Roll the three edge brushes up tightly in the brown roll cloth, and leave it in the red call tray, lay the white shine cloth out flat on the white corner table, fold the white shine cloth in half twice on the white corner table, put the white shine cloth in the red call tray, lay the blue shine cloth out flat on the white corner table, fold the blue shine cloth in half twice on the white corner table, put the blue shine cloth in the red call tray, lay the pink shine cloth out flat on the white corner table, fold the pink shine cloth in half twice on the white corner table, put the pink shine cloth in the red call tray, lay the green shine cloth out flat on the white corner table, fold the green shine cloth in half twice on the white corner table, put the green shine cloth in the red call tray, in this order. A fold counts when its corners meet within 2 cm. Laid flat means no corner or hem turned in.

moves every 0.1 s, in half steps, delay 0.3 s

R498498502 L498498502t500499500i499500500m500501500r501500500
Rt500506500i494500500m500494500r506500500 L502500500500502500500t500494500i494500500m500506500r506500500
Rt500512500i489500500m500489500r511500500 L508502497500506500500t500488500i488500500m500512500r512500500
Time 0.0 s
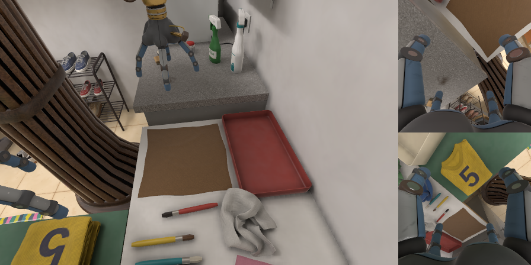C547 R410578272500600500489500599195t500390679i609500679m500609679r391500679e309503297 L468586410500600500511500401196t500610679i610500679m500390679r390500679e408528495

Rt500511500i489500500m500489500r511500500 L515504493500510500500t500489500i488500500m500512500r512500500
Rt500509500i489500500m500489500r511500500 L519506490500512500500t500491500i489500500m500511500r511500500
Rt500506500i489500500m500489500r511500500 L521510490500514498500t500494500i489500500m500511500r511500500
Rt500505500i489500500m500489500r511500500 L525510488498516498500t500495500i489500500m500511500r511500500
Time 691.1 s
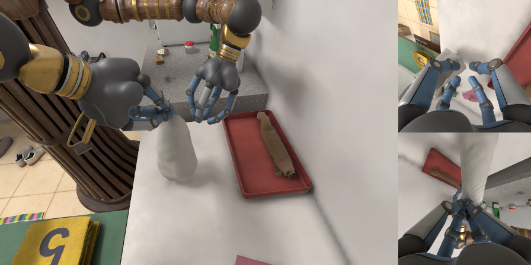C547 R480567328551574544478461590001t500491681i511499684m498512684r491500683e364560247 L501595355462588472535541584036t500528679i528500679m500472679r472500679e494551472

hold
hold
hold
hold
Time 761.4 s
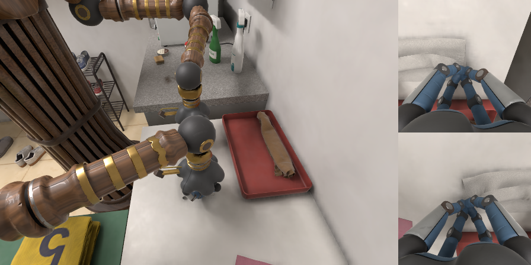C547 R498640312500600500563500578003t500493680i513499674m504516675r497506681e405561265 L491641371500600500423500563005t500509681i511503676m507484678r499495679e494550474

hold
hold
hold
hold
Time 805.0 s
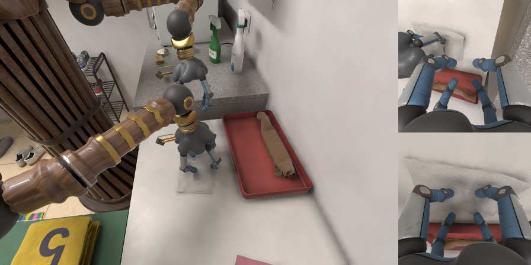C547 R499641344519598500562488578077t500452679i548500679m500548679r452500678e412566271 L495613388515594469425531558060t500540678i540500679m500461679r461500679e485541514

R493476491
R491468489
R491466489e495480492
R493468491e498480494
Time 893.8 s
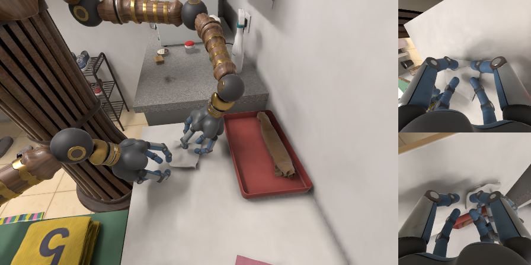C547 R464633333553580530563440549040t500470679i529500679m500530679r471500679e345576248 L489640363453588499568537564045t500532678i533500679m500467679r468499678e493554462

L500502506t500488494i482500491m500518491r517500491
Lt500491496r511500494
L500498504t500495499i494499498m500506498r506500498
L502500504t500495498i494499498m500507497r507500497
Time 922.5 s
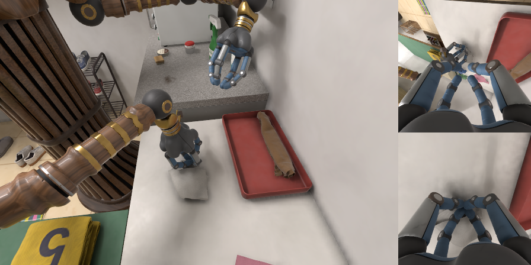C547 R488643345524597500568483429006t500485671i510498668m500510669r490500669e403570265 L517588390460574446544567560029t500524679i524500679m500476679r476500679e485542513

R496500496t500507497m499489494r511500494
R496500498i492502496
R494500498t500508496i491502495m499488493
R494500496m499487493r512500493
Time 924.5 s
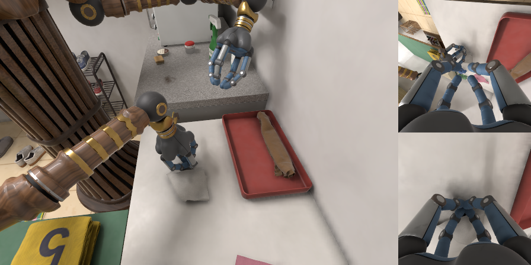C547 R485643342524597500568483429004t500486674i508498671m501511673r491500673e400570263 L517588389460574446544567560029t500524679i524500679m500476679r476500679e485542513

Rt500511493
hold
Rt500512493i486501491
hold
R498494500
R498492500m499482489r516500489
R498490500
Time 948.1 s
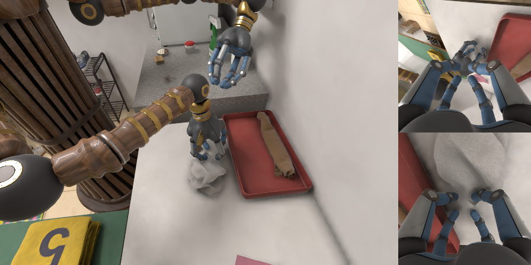C547 R508642354517598495444514582049t500466679i535500679m500534678r465500679e424567283 L517588390460574446544567560031t500525679i526500679m500475679r475500679e485542514

R498502498
Rm501502501
Ri501501500
hold
L496496498
R498502498500500500500i501501501m501502502
Rm501503502 L498498498
hold
Rt500501500i499500500m501500501r501500500
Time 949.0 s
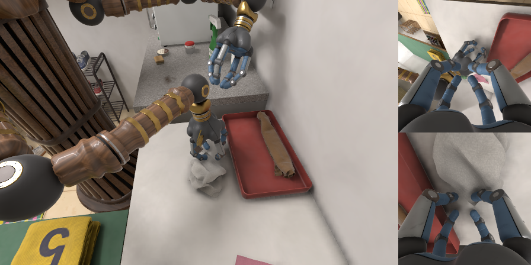C547 R508642354517598495444514582048t500466679i535500678m500534678r465500679e424567283 L517588390460574446544567560031t500525679i526500679m500475679r475500679e485542514

R496506496t500505498i495500498m500495498r505500498
R494508494t500508497i490500496m500490496r510500496
R494506494t500512495i484500493m501485493r516500493
R494504496t500510496i486500494m501487494r514500494
R494500496t500512494i484500492m500484492r517500492
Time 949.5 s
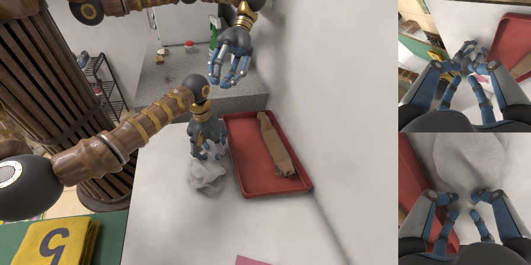C547 R508642354516599495444514582043t500469678i532500678m499531677r468500678e424567282 L517588390460574446544567560031t500525679i526500679m500475679r475500679e485542514

R494498498t500492504i511500506m500512506r489500506
R494498498t500491505i512500507m500513507r488500507
R494500496t500496503i505500504m500506504r494500504
Rt500499502i504500504m500504504r498500503
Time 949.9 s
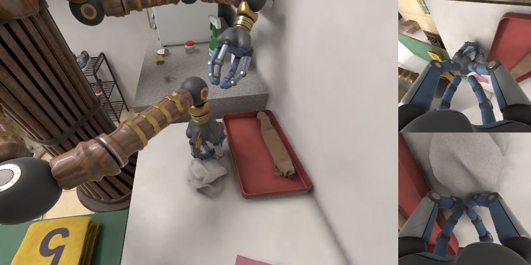C547 R507643353517598495444514582012t500482672i514500670m500514670r486500670e423568282 L517588390460574446544567560031t500525679i526500679m500475679r475500679e485542514

R496502496t500501500i501500501m500501501r501500500
R494502496t500506497i492500497m500492497r510500496
R494504496t500511495i487500494m501487494r516500492
R494502496t500515492i480500489m501480489r522500488
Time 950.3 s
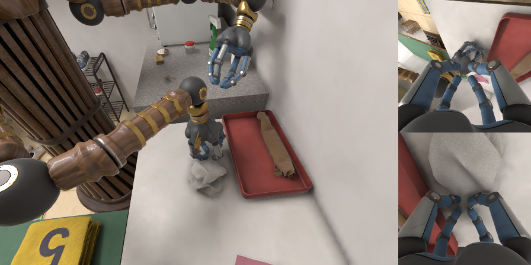C547 R506643353517598495444514582030t500474678i523500676m500524676r475500678e423568281 L517588390460574446544567560031t500525679i526500679m500475679r475500679e485542514

R494498496t500509496i487500493m500487493r513500493
Rt500489506i513501507m501513507r486500508
R496498496t500492507r489501509
R496498496t500495505m501513507r492501507
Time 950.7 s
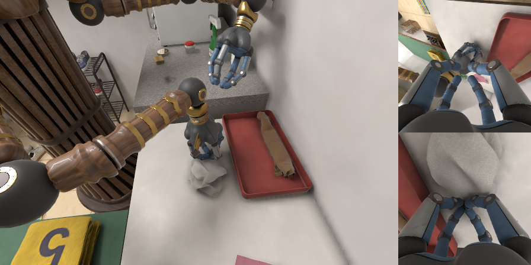C547 R506644352517598495444514582006t500486672i511499671m499512671r490499670e422568280 L517588390460574446544567560031t500525679i526500679m500475679r475500679e485542514

R494500496t500502502
Rt500503500i504500502m500504502
R494504496t500508496i492500497m501492497r511500494
R492504497t500515491i481500490m501482490r522500487e498498496
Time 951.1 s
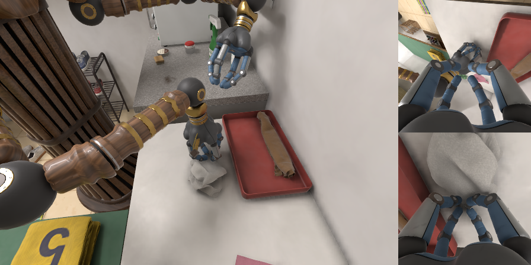C547 R505643352517598495444514582023t500478679i521500676m500521676r480500678e421568280 L517588390460574446544567560031t500525679i526500679m500475679r475500679e485542514

R492504497t500518489i476500486m501476486r526500483
R494498496t500512492i482500489m500482489r518500488
R494496496t500492505i512500507m500510507r490500507
Rt500496505i513501507m500512507r494500507
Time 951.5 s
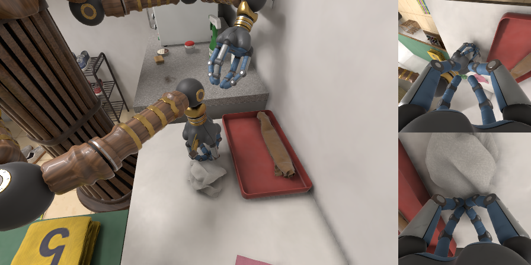C547 R504644351517598495444514582005t500488674i512500673m500513672r491500673e421567279 L517588390460574446544567560031t500525679i526500679m500475679r475500679e485542514

hold
Rt500502501r502500501
Rt500505500r505500500
Rt500505500r506500500
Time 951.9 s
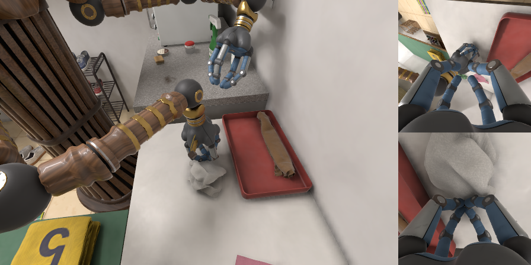C547 R504643351517598495444514582014t500484678i517499676m500517676r485500678e420567278 L517588390460574446544567560031t500525679i526500679m500475679r475500679e485542514

Rt500505500r505500500
Rt500505500r507499501
Rt500506500r508499501
Rt500507499r509499499
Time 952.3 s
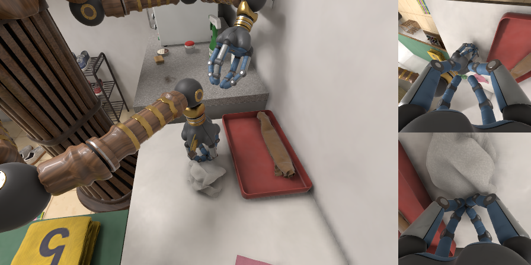C547 R504643351517598495444514582012t500488679i519500677m500519677r489501680e420567278 L517588390460574446544567560031t500525679i526500679m500475679r475500679e485542514

Rt500510499
Rt500514493i490500495m500490495r516499492
Rt500521487i479500489m501478489r528498484
R494510502t500526481i471500483m500471483r538497475
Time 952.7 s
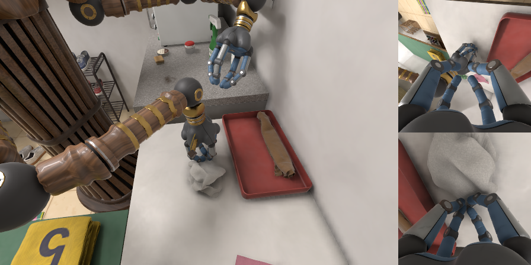C547 R504642351517598495444514582014t500489682i523500679m500523679r492501683e420567278 L517588390460574446544567560031t500525679i526500679m500475679r475500679e485542514

R492512503i479500487m500477486
R492510501i482500489
Rr537496476
R494508500
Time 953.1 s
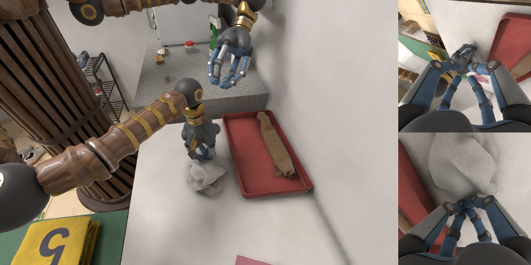C547 R504642351518598495444514582002t500492681i511500673m502514675r494504682e420567278 L517588390460574446544567560031t500525679i526500679m500475679r475500679e485542514

R496506500
Rr536496476
hold
hold
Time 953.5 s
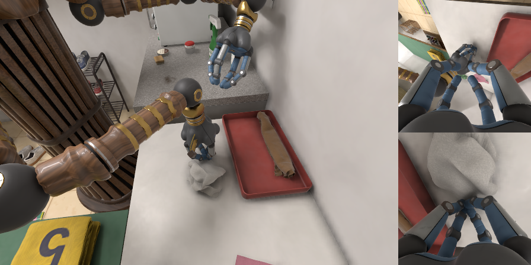C547 R504642351518598495444514582002t500492681i511500674m503514675r495504682e420567278 L517588390460574446544567560031t500525679i526500679m500475679r475500679e485542514

R494502500
R494500500
R496496498t500524484
R498492498
R498488500
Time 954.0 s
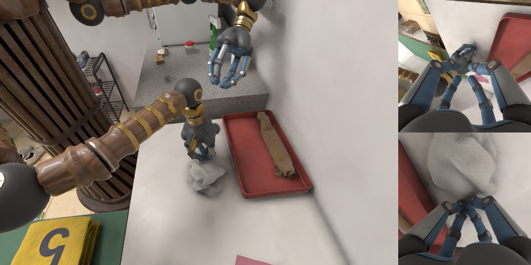C547 R503642351517598495444514582002t500493680i511500674m503514675r495504682e420567278 L517588390460574446544567560031t500525679i526500679m500475679r475500679e485542514

R498486500
R498482498
R498476494
R497470492
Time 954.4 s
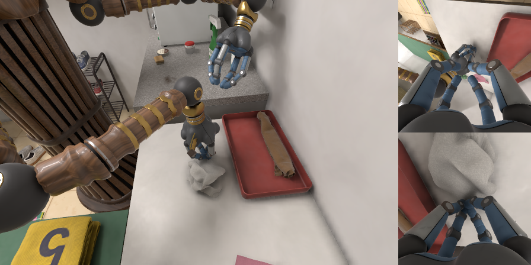C547 R503641351517598495444514582002t500493680i511500674m503514675r495504681e420566278 L517588390460574446544567560031t500525679i526500679m500475679r475500679e485542514

R497466490m496480487
R497466490
R495468490
R495472492
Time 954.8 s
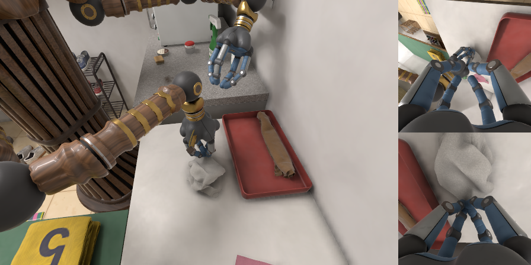C547 R503635350517598495444514582001t500493680i511500673m505513675r495505681e420563277 L517588390460574446544567560031t500525679i526500679m500475679r475500679e485542514

R498478494e502488500
Rt500519486i486500491m495483489r526496477e502490500
Rt500513491i495501497m496492495r517496485
Rt500506495i503501501m496500500r508497492
